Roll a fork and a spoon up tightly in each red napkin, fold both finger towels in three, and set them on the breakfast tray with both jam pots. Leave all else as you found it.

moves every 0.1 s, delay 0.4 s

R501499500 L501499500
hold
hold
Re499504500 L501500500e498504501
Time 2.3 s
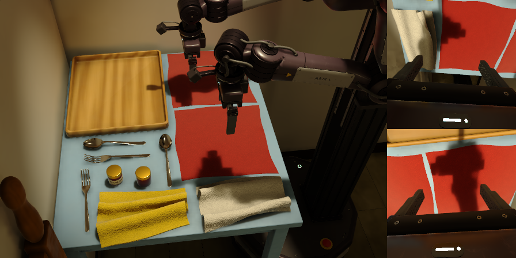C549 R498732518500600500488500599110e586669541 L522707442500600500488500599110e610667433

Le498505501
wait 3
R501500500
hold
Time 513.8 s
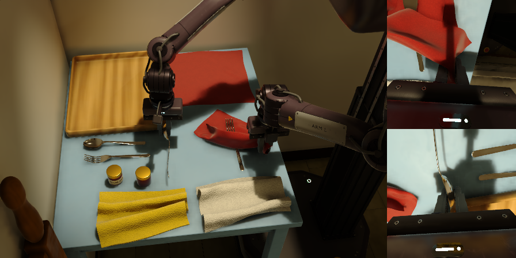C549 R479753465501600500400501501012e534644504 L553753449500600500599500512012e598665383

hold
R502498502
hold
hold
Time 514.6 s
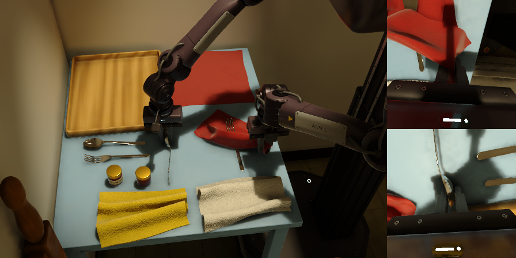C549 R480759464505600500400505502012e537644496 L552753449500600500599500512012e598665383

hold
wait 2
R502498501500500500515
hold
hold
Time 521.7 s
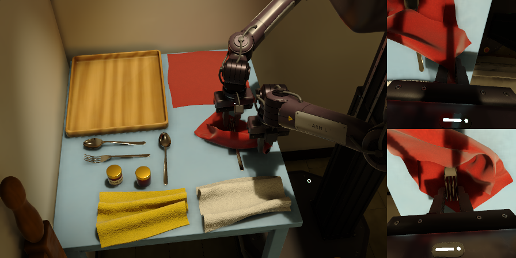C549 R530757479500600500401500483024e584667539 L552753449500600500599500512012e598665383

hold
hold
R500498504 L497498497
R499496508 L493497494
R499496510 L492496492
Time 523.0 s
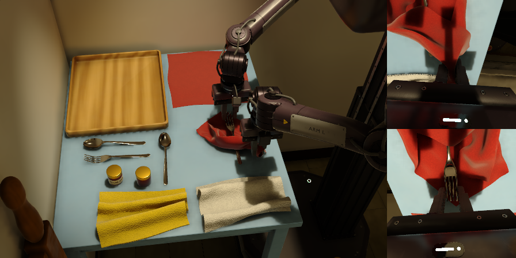C549 R529755485500600500401500483024e586666542 L547750444500600500599500512012e599665383

R500499505 L497500497
R499498509 L493500494
R498498511 L492499493
R498498511 L492499494
R498498511 L492500493
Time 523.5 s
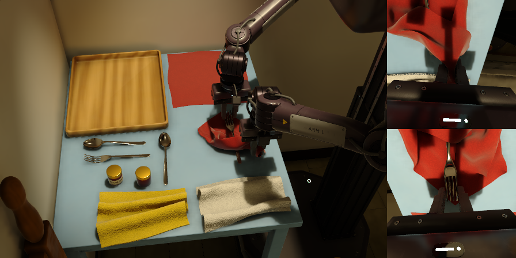C549 R529755485500600500401500483024e586666542 L547750444500600500599500512012e598665383

R499498510 L493500494
R500499507 L496499496
L499499499
hold
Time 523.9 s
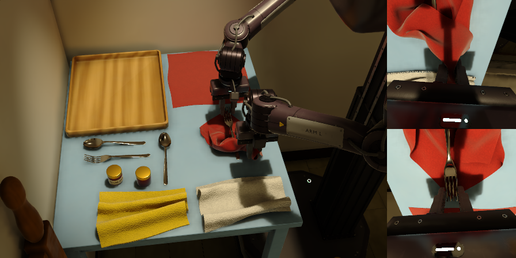C549 R528754489500600500401500483024e587666544 L544750442500600500599500512012e597665383

hold
R499498504 L499499498
R497498507 L498499495
R497498509 L498500494
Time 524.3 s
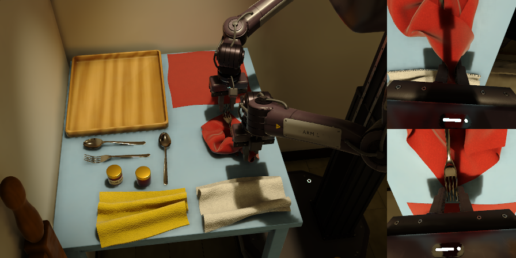C549 R527754492500600499401500483024e588665545 L541750440500600500599500512012e597665383

R498498509 L498500495
R498498509 L497500494
R498498509 L498500494
R499498505
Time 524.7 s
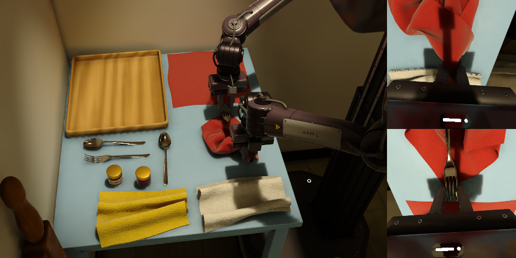C549 R526754494500600500401500483024e588665545 L540750439500600500599500512012e596665383

hold
L501499500
hold
hold
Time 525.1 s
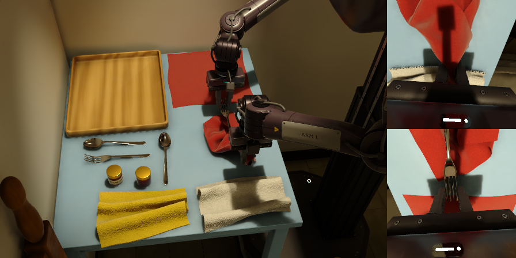C549 R525753497500600499401500483024e588665547 L539750437500600500599500512012e596665382

R499499505 L501500498
R498499510 L501500497
R498499512 L501499497
R499498511 L502499498
R498498512 L502500497
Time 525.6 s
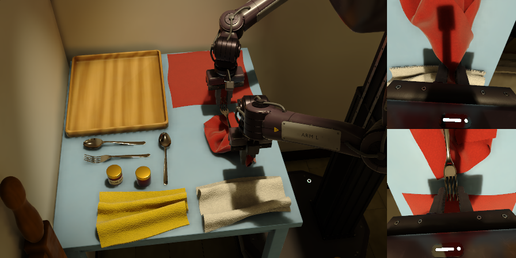C549 R525753498500600499401500483024e588665547 L539750436500600500599500512012e596665382

R499499511 L501500497
R499499507e502500499
L501499498
hold
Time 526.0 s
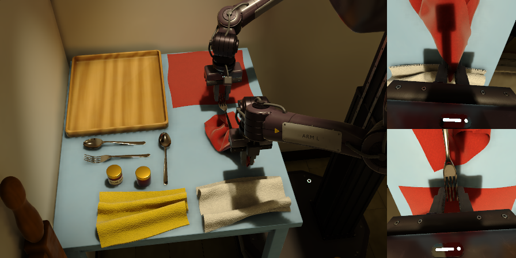C549 R523752503500600499401500483024e588664548 L539750435500600500599500512012e596664382

hold
R500499501
R499498505 L501500499
R498498509
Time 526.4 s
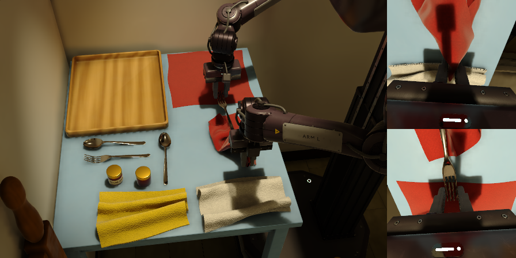C549 R523752506500600499401500483024e589664549 L539750435500600500599500512012e597664381

R498498511 L501499498
R498498511 L501499497
R497497511
R497497510 L501500498
R499498506
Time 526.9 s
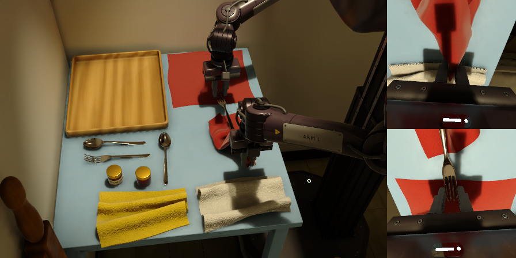C549 R522752507500600499401500483024e589664549 L539750435500600500599500512012e597664381

hold
hold
hold
hold
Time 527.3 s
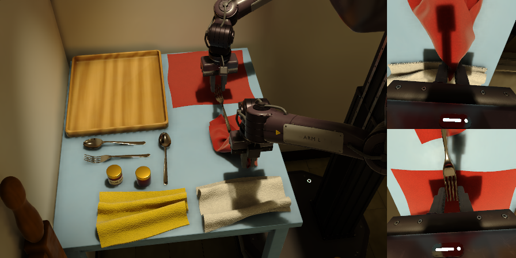C549 R521751512500600500401500483024e589663550 L539750434500600500599500512012e597664380

R499499504 L501499499
R497497508
R497496509
R497497509 L501500499
R497497509 L501500498
R497497508
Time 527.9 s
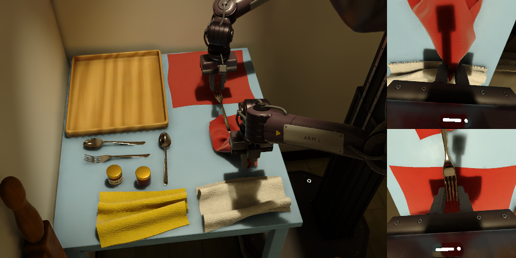C549 R520751514500600500401500483024e589663551 L539750433500600500599500512012e597664380

L501499499
R500499501
hold
hold
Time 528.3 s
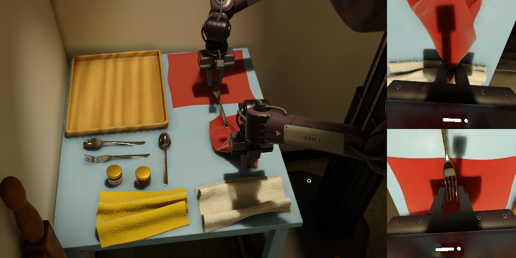C549 R518749518500600500401500483024e588663552 L539750433500600500599500512012e597664380

hold
hold
hold
R495495496
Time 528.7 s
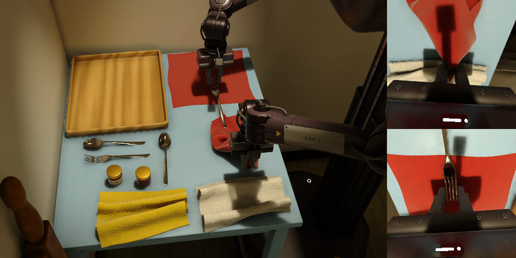C549 R518749519500600500401500483024e588663552 L539750433500600500599500512012e597664380

R487490491
R480486486
R477485482
R477489477
R478494474
R479498470500501500500
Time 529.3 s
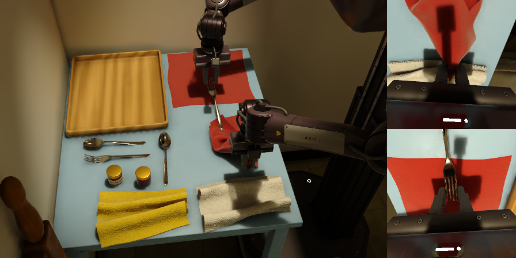C549 R514747516500600499401500483024e586663550 L539750433500600500599500512012e597664380

R479500467
R480501464500502501500
R482502463500503501500
R485502464500502500500
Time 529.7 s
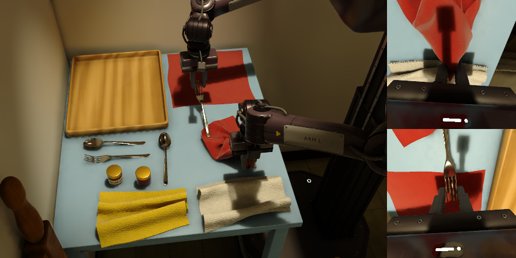C549 R503743506500600500401500484024e576666541 L539750433500600500599500512012e597664380

R487502467500502500500
R490503471
R493505476500501501500
R495509478500501501500
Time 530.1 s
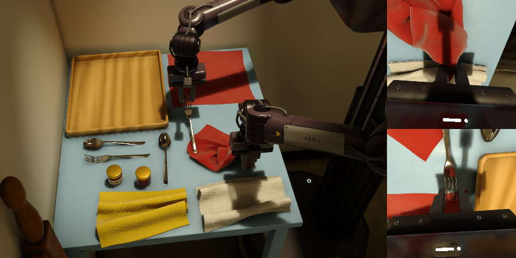C549 R496744492500600500401500486024e566665532 L539750433500600500599500512012e597664380

R497512480500502500500
R498513485
R499514491
R500514495
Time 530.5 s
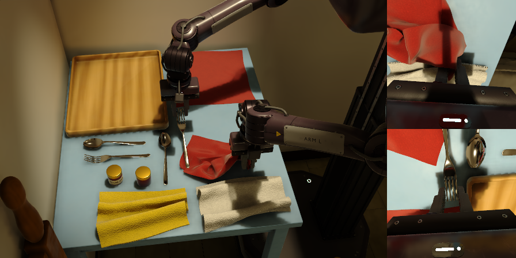C549 R490747478500600500401500489024e558663524 L539750433500600500599500512012e597664380

R501513499
R501511500
R502510500
R501508501
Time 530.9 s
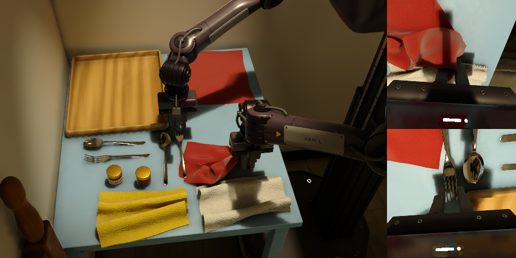C549 R489753472501600500400501490024e553661519 L539750433500600500599500512012e597664380

R501506501
hold
hold
R501500501
